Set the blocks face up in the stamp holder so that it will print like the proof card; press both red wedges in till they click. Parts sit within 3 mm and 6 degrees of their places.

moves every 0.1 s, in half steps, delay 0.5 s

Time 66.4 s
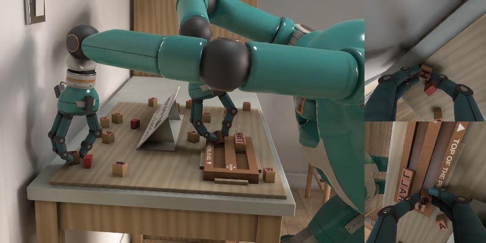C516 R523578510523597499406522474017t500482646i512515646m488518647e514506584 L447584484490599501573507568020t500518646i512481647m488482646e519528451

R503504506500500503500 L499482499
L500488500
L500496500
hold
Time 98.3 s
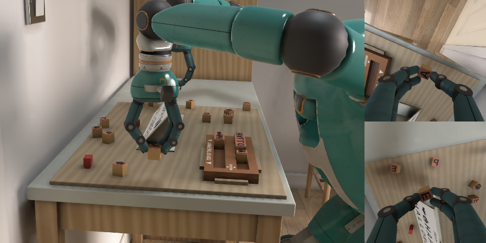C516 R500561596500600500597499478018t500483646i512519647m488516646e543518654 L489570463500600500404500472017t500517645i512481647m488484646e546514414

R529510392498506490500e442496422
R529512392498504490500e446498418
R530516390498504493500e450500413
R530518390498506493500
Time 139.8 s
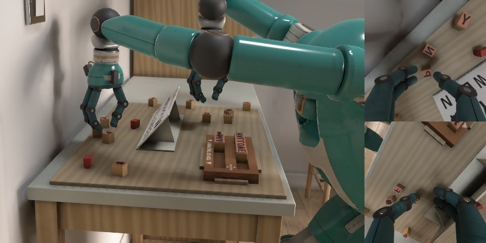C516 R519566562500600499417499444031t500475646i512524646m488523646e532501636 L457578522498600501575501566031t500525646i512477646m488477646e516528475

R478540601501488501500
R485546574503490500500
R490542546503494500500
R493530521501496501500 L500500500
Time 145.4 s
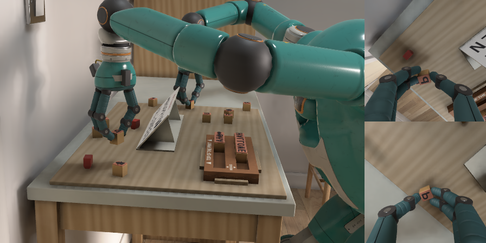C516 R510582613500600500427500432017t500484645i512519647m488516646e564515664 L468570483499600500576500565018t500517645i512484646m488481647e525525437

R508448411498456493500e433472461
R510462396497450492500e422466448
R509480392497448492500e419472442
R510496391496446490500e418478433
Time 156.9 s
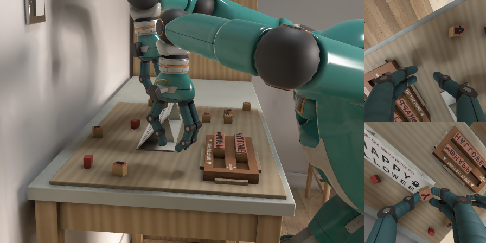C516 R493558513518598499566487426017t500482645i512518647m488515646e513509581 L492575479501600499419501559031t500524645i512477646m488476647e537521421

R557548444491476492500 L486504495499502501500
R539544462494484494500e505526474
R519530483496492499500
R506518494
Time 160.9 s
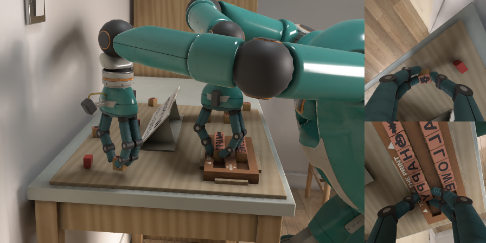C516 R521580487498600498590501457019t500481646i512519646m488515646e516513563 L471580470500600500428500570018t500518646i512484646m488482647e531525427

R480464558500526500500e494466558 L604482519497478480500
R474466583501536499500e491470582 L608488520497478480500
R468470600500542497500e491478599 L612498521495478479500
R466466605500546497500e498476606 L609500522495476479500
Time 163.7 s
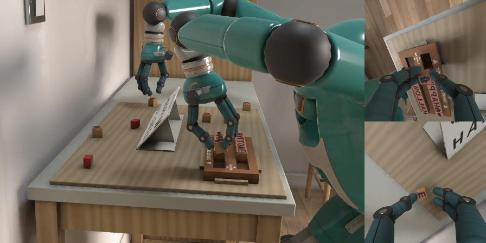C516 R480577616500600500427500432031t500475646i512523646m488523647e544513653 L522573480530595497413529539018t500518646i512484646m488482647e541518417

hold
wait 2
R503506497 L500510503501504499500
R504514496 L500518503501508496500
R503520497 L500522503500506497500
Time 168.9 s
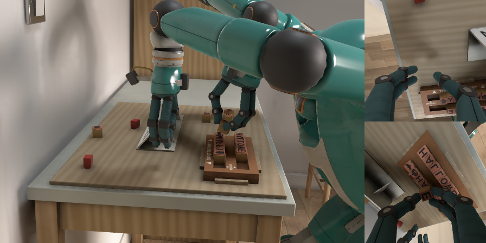C516 R528569494473596503578524442016t500483645i512519647m488514646e523498562 L495570475500600500528500596031t500525646i512477647m488477646e540521417

hold
R500500500
hold
hold
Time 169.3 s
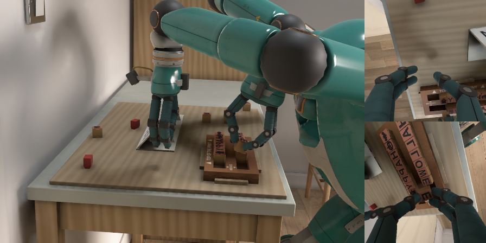C516 R534572480469595504587530461016t500483645i512519647m488514646e529501547 L495570475500600500528500596031t500525646i512477647m488477646e540521417

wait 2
R499510501497500497500
R499520501494502494500
R499522501
R499518501
R501512499
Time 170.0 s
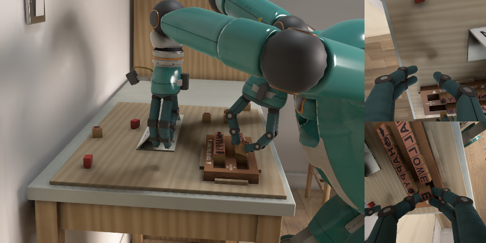C516 R534572479469595503587529461016t500483645i512519647m488514646e529501547 L495570475500600500528500596031t500525646i512477647m488477646e540521417

R503506500
R503502500
R504502498500500497500
R501502499500500486500
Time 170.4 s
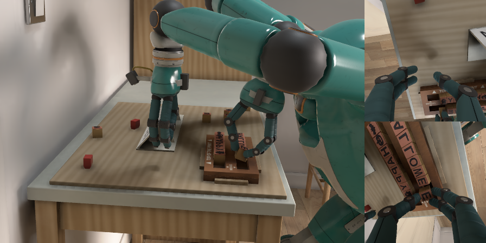C516 R534577479472596501587526459016t500483645i512519647m488514646e527504548 L495570475500600500528500596031t500525646i512477647m488477646e540521417

R497500500498500476500
R493502502496500469500
R492504503496500466500
R490506504498500470500
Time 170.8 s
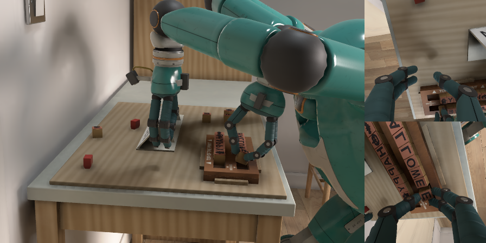C516 R534578479472596501588526459016t500483645i512519647m488514646e527505547 L495570475500600500528500596031t500525646i512477647m488477646e540521417

R493508504498500479500
R496506504500500489500
R497504506
R499502504
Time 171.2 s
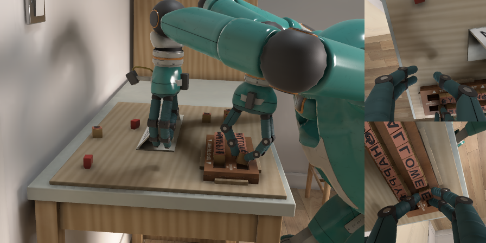C516 R534578479490599499591509459017t500483645i512519646m488514646e523509551 L495570475500600500528500596031t500525646i512477647m488477646e540521417

hold
hold
Rt500501500
Ri500499500
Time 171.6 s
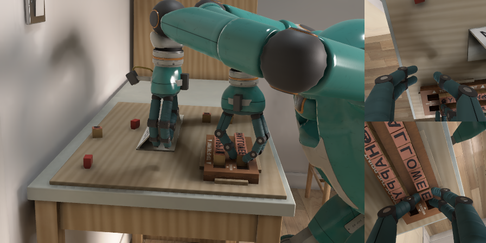C516 R533579481503600499591496459017t500483645i512519646m488514646e519515555 L495570475500600500528500596031t500525646i512477647m488477646e540521417

Rt500499500i500501500m500501500
R500498500t500498500i500502500m500503500e503490500
R500492500t500496500i500503500m500504500
R497486503t500500499i500500499m500501500
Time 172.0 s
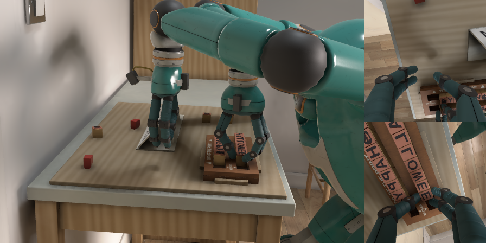C516 R533580481503600499591497459017t500483645i512519646m488514646e519515555 L495570475500600500528500596031t500525646i512477647m488477646e540521417

R493476513500508500500t500496500i500504500m500505501
R484468526500516500500t500496500i500502500m500505501
R467464552501530501500m500505500
R452466576501544501500m500503500
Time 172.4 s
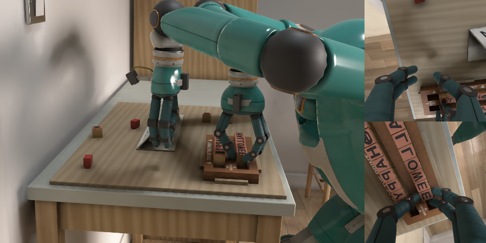C516 R533579481503600499591497459020t500481645i512521647m488516645e519514555 L495570475500600500528500596031t500525646i512477647m488477646e540521417

R443468589501552499500t500499500m500502500e484470592
R439470596501556499500
R437468598503558500500
R439468599503558500500 L501498501500502500500
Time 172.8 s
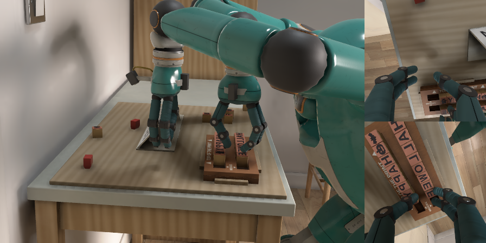C516 R529573487502600498585497448029t500477645i512523646m488521646e517510562 L495570475500600500528500596031t500525646i512477647m488477646e540521417

R437472598503558500500e506482592 L503498508
R437476598503556500500e513482587 L508498521500504500500
R439482596503556500500e515490580 L518496548500510500500
R437490598503558500500e516498579 L530496573500516500500
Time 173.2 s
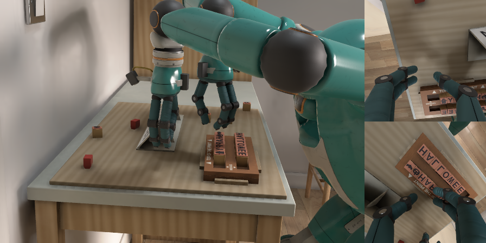C516 R518567504502600498562497421030t500476645i512523646m488523646e515505577 L495570475500600500528500596031t500525646i512477647m488477646e540521417

R437498598503556500500e517502572 L536494590500520500500
R436502599503558500500e520504569 L541496599501522499500
R437510598501558501500e518508562 L542496604500522500500
R439516596501556501500e518512559 L542498604500522500500
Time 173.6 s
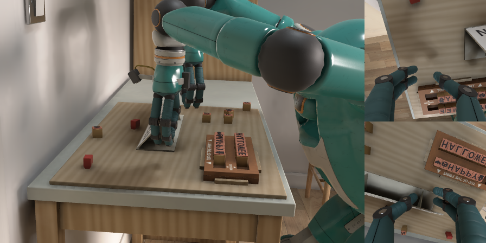C516 R502561528501600499518498402030t500476645i512523646m488523646e517502602 L497570480500600500532500595031t500525646i512477647m488477646e538521419

R437520598501558501500e518514553 L542498604500522500500
R437522598501558501500e515518545 L541500602500520500500
R436524596501556501500e514518538 L541502602500522500500
R437524595501556501500e512514531 L542504604501522499500
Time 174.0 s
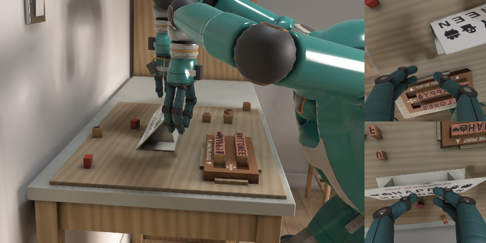C516 R490561547501600499480500402030t500476645i512523646m488523646e519502614 L504569498500600500544500590031t500525646i512477647m488477646e532520428

R443522589501552501500 L541506602501522499500
R449518579501546501500 L541508602500522500500
R466514553500532500500 L542510601500522500500
R481508529500518500500 L543512602500522500500e501494600
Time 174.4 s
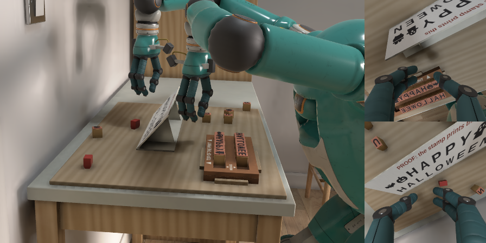C516 R477565568501600500441500419030t500476645i512523646m488523646e523505626 L513568520499600500558501581031t500525646i512477647m488477646e523519445

R492502512 L542514601501522501500
R497500503 L542516604501522501500
L542518604501522499500
L541520602501520499500
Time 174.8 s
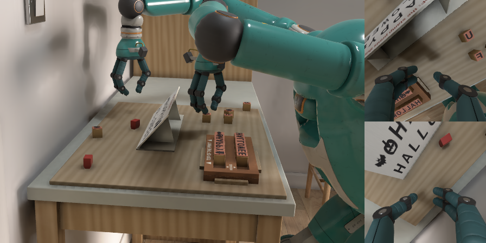C516 R465570587500600500416500446030t500476645i512523646m488523646e525509631 L521570543500600499571500570031t500525646i512477647m488477646e518518466

L536520593501520501500
L533520581501518501500
L522514555501512501500
L512510531501506501500
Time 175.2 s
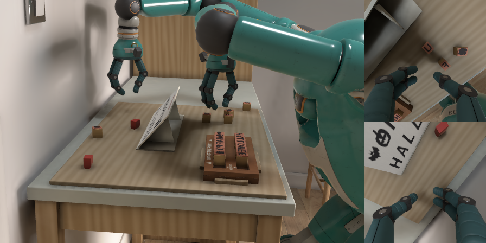C516 R464570589501600500413500450030t500476645i512523646m488523646e525510632 L531573565500600499582500558031t500525646i512477647m488477646e519518489

L503504511
L502502504
hold
hold
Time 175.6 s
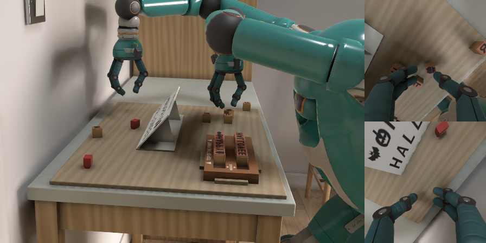C516 R464570589500600500413500450030t500476645i512523646m488523646e525510632 L538577584500600499589500546031t500525646i512477647m488477646e526521509

hold
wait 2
L501506496500506500500
L503512494500510500500
L501518496
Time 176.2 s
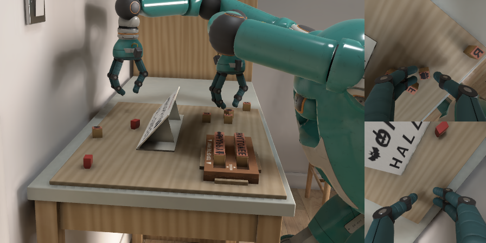C516 R464570589500600500413500450030t500476645i512523646m488523646e525510632 L539578587500600500589500545031t500525646i512477647m488477646e528521513

L499520499
L500516500
L500512500t500495500i500504500m500504500
L500508500t500494500i500505500
L500504500t500494500i500505500m500504500
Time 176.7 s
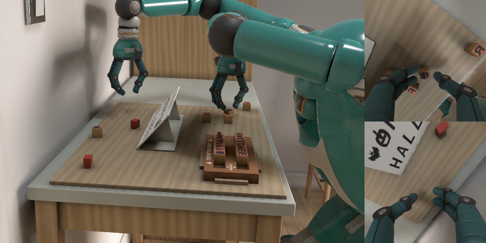C516 R464570589500600500413500450030t500476645i512523646m488523646e525510632 L539580586500600500591500541031t500525646i512477647m488477646e527523513

L500502500t500495500i500505500m500504500
Lm500504501
Lt500497499m500501500
Lt500497498i500501499m500502499
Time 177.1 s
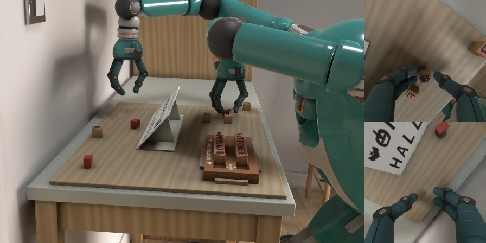C516 R464570589500600500413500450030t500476645i512523646m488523646e525510632 L539583586500600500591500541027t500523646i512478647m488478646e527524513

Lt500495498i500503499m500504498
L500498500
L500494500m500505499
L500486500
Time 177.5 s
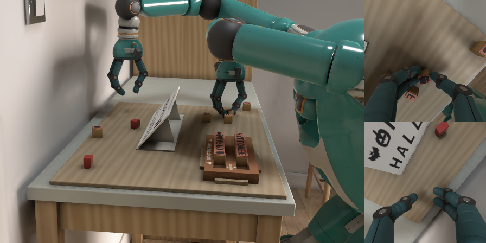C516 R464570589500600500413500450030t500476645i512523646m488523646e525510632 L539583586500600500591500541019t500518646i512483647m488481647e527524513

L498472493499496499500t500497500
L498460482500490497500
L492462456500474497500
L486468428500456494500
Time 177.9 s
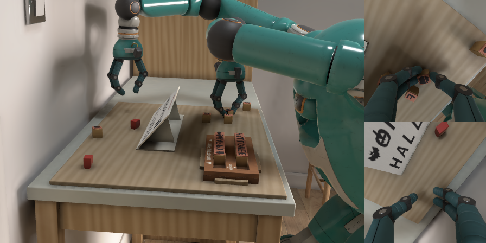C516 R464570589500600500413500450030t500476645i512523646m488523646e525510632 L539583586500600500591500541016t500516645i512486646m488481647e527524513

L482478403497442492500
L482484389496434490500t500498499i500499500m500504499
L480486384496430490500
L480486384493430490500m500503499e485490383
